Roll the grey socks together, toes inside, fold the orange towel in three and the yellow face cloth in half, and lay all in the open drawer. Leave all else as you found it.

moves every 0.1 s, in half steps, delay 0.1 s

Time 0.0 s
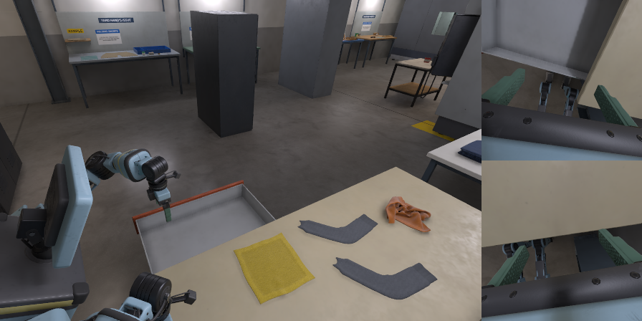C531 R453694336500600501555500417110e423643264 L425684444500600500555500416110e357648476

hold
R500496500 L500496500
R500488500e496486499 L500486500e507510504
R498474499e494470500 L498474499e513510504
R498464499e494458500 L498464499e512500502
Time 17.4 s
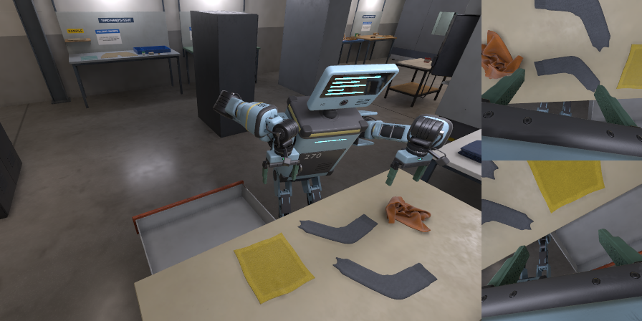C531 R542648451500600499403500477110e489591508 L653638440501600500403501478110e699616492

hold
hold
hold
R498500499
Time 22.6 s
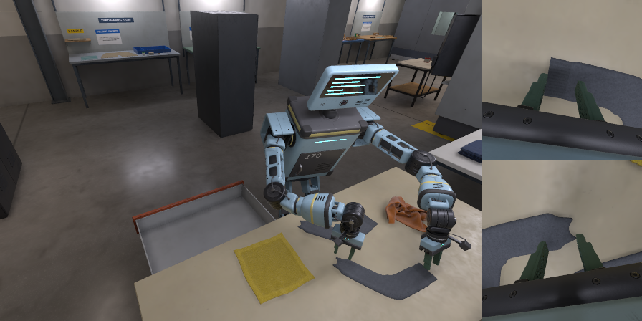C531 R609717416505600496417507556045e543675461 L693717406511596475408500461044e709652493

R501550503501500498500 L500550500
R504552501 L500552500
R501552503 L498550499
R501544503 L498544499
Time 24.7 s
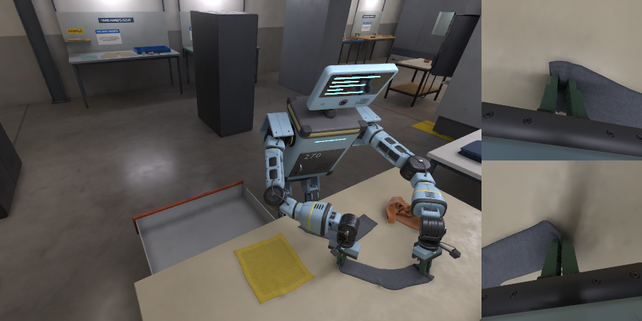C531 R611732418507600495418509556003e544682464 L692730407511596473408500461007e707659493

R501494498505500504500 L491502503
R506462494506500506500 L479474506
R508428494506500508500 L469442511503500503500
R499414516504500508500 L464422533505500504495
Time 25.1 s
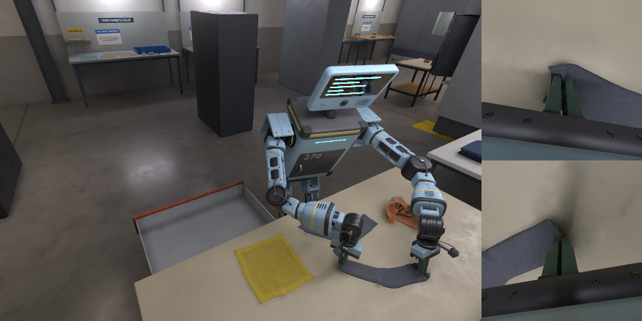C531 R612724417503600499417503556003e548678462 L688724408510596475408500460005e709656493

R483422541e473466487 L464428560508500502500e543454518
R472434554501500503500e447464489 L466436573508500502500e549458524
R469448557e442460490 L470446574508500502500e545466525
R478470543e458470495 L480468555508500502500
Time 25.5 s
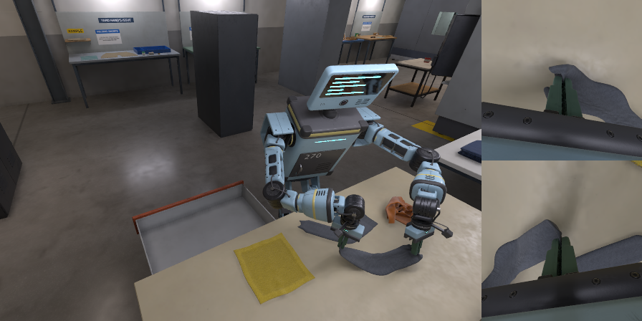C531 R607709427501600499417501556003e539670460 L681709422509598480408500460003e718648498

R488484524e476480496 L490484530
R495494509 L496494511
hold
R500500500
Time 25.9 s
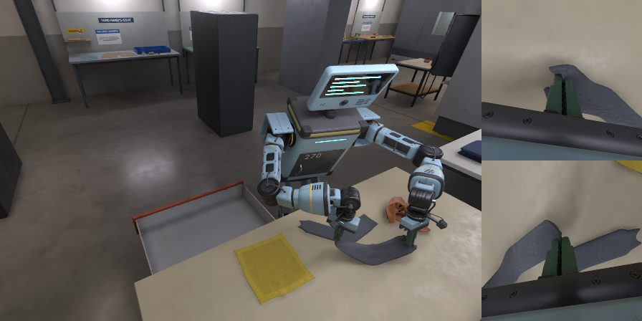C531 R606707430501600500417501556003e536668459 L680707426508598482408500460003e720646499

hold
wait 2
R500504500 L500504500
hold
hold
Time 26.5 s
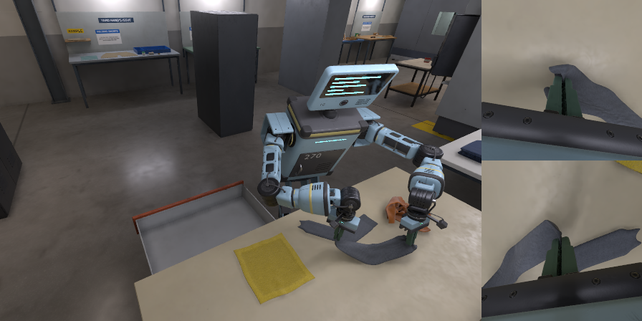C531 R606707430501600500417501556003e536668459 L680707426508598482408500460003e720646499

hold
hold
R494500504500498500500 L495500509501498503500
R487500515499494502500e479488500 L486500523501494503500
R469498530499490502500e456472500 L472498548504490501500
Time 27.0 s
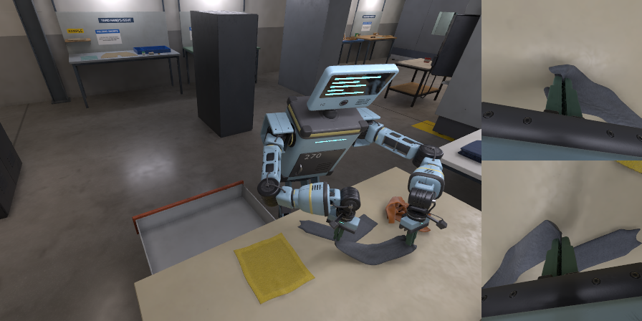C531 R605707431501600500417501555003e534667459 L679707427507598482409499459003e721647499

R454494546500484500500e437466507 L458494573508486502500
R442494555502482501500e430478515 L448494588509482505500
R440498561501480503500e433492520 L447496592509480505500
R449506559501482503500 L455506588511484506500
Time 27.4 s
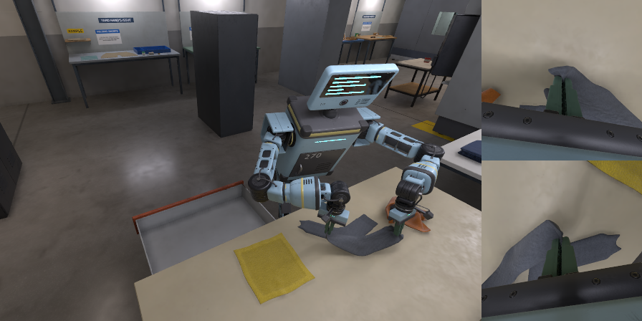C531 R595706441501600499411501546003e520662462 L670706443507599487414500449003e724646502

R458516558502486501500 L461514582514488509500
R473532557502492501500 L474530574515492511500
R486544556 L485542565514496509500
R494548559 L493550561511498506500e517524518
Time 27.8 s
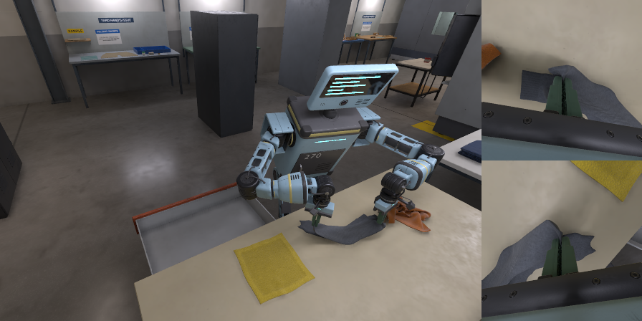C531 R587711453500600500407500538003e512666467 L663710460501600497418499443003e727651505

R496548558 L496550558
R497548549 L496548551
R495548541 L497548543
R498540531 L496542530
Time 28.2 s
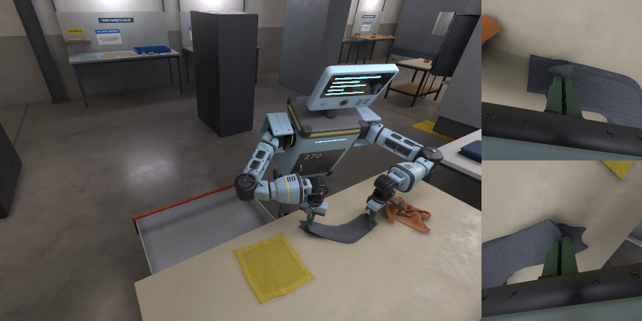C531 R586721465500600500407500538003e509672470 L662721471500600500418500442003e729656508

R501528521501498504500 L497534522
R508500509505498512500 L500520513
R515474499510500522500e558482464 L501510504
R532460487516500537500e599454440
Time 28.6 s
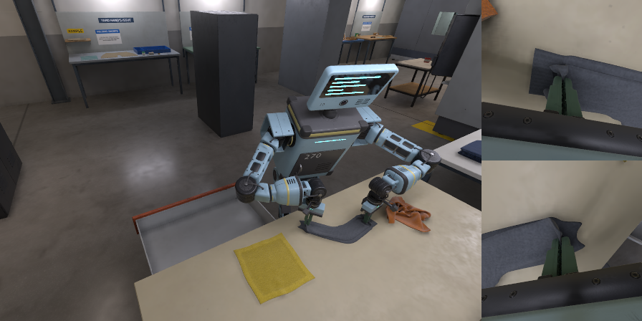C531 R587725469496600501407496537003e512674470 L661727475500600500418500442003e730659509

R546464481519500550500e636434430
R553478479522500555500e654430445
R553494479522500555500e658440467
R550512481519500550500e650460490
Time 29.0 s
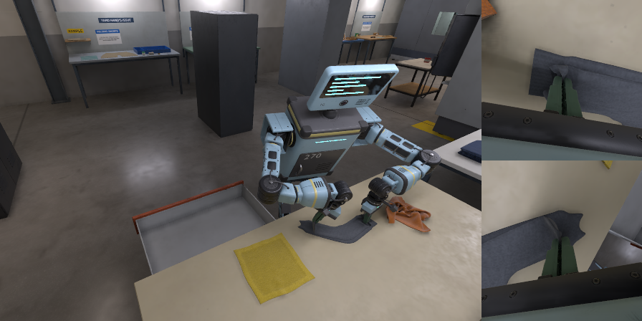C531 R597719465459590517417456533002e547659456 L661727475500600500418500442003e730659509

R548526482517500543500e640482508
R537522484511500531500e605492515
R522516490507502517514e563498514
R509506497502502507500e531494508
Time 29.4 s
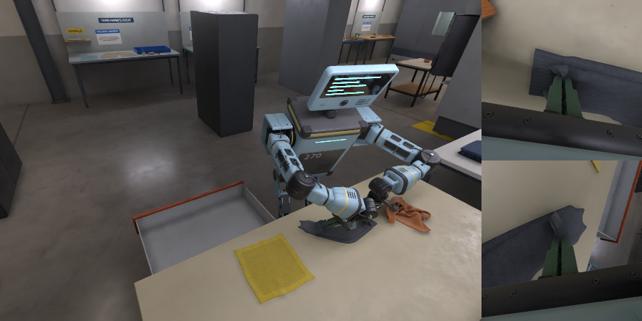C531 R605723462435572526433431527002e570656458 L661727475500600500418500442003e730659509

R504502499499500502522e514490502
R502498501e506486500
R504492499499500497503e505482497
R512476495495500488500e498456493
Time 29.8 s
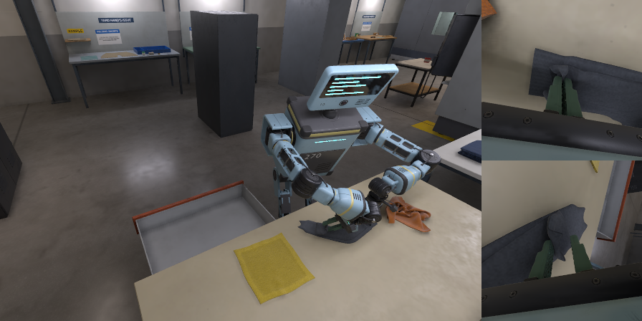C531 R606723462434571526435429527030e572653458 L661727475500600500418500442003e730659509

R517462493492500479507e487432489
R502454494486500466500e447422483
R479462506483500457507e395434481
R453478516480500451500
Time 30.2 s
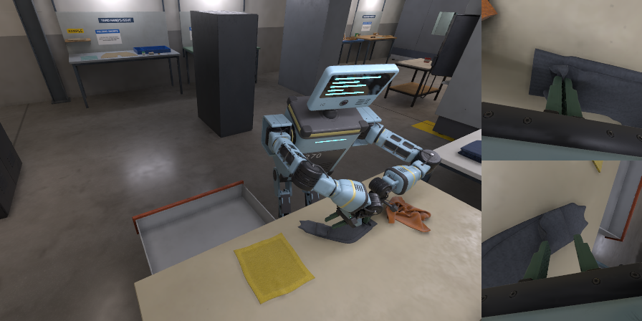C531 R608715461449584520422445531044e561639455 L661727475500600500418500442003e730659509

R433496525482500452500
R423506530483500455503
R420506533481500454500e338488532
R419506535481500454500e334490552
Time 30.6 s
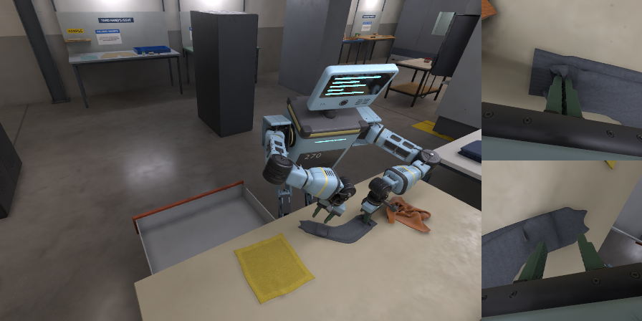C531 R594714466482598507409480537047e526634458 L661727475500600500418500442003e730659509

R436504530486500464500
R458504520491500476500
R478504510495500488500
hold
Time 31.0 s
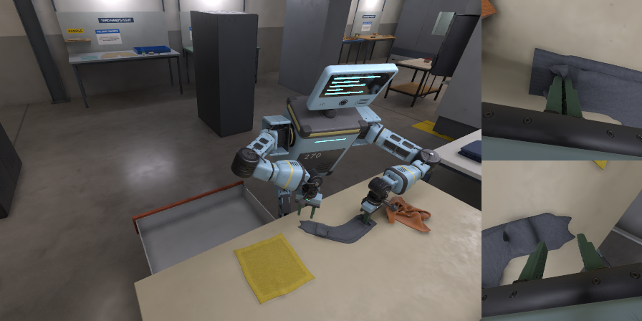C531 R582714471506600497407507537047e505636467 L661727475500600500418500442003e730659509

L502500501
hold
hold
hold
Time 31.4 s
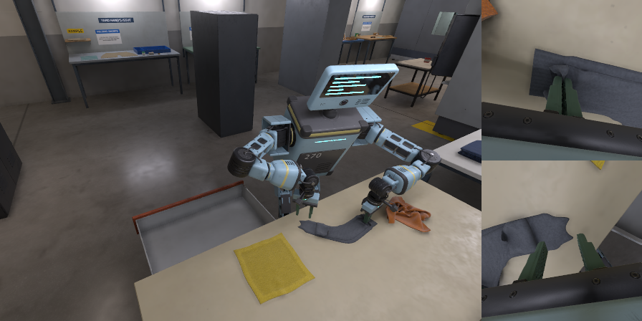C531 R581714471506600497407507537047e504636467 L661727475500600500418500442003e730659509

R500498500
L500498500
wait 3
R500502500
R500510500
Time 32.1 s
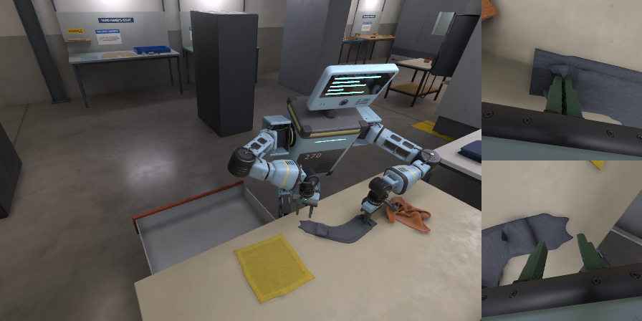C531 R581714471506600497407507537047e504636467 L661727475500600500418500442003e730659509

R501524503
R503544503
R503560503
R501562503
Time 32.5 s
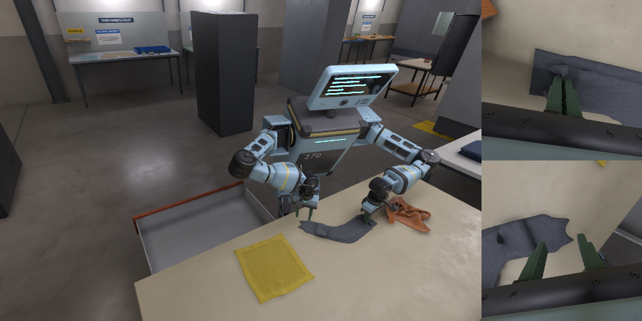C531 R582721472506600497408507537047e506641466 L661727475500600500418500442003e730659509

R499554502
R500536500
R500520500
R501510498
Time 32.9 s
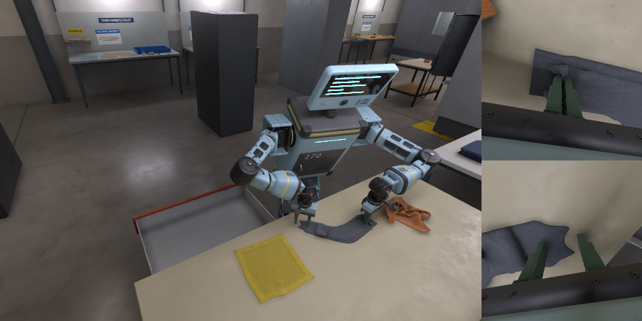C531 R582731472506600497407507537047e508646465 L661727475500600500418500442003e730659509

hold
hold
R500508500501500498500
hold
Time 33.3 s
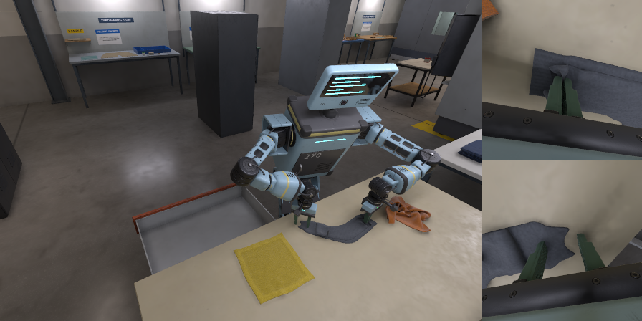C531 R582731472506600498407506537048e508646465 L661727476500600500418500442003e730659509

hold
R502508501499500497460 L500500500500500500519
R501510503499500497460 L497498501500500500532
R504510501499500497460 L497496501
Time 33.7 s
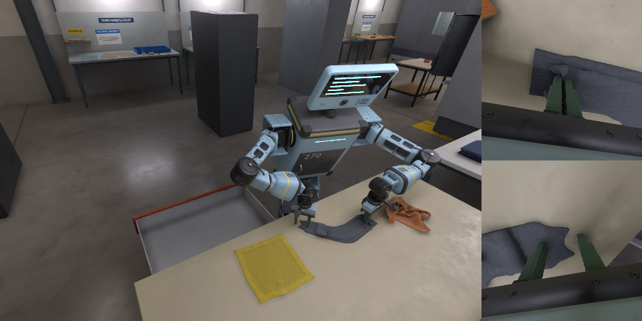C531 R581731472505600498407506537045e508646465 L661727476500600500418500442009e730659509

R508508501499500497469 L500492500
L503476497
R498510506 L501456498
L501444498e507466498
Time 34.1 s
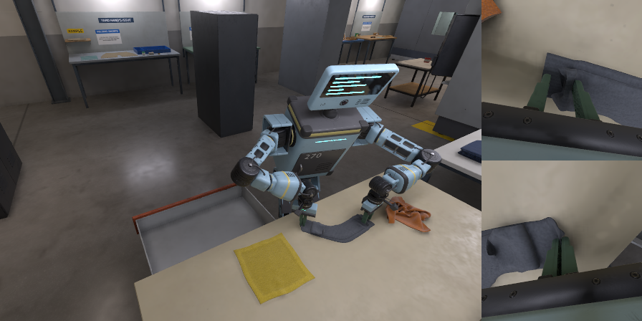C531 R582731472507600497407507537002e508646465 L661725476500600500418500442035e730658509

R498508506 L504446499
R499500504503500503500 L507460498
R502488501504500508500 L506476500
R509464492506500514500 L508486501
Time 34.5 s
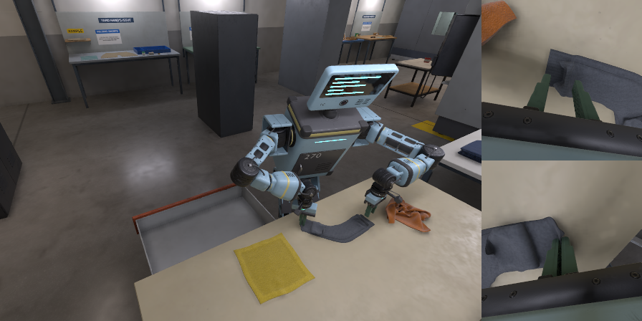C531 R582731473506600498407506537002e509646464 L662713476500600500418500442035e732651510

R517442487510500522500 L511488499
R533442483516500537500e597452460 L511490499
R547454479519500550500 L510490501
R556472476522500555500 L510492501
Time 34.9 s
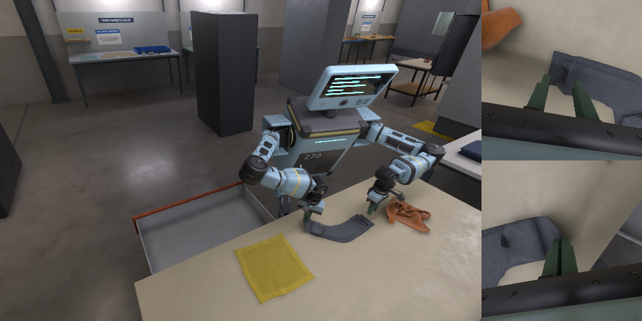C531 R586721470490599505408489537002e520640459 L664711476500600500418500442035e733650511

R560488477524500556500 L510492501
R557508479521500553500 L508490501
R555522480519500546500 L508490501
R545526483516500537500 L508490501
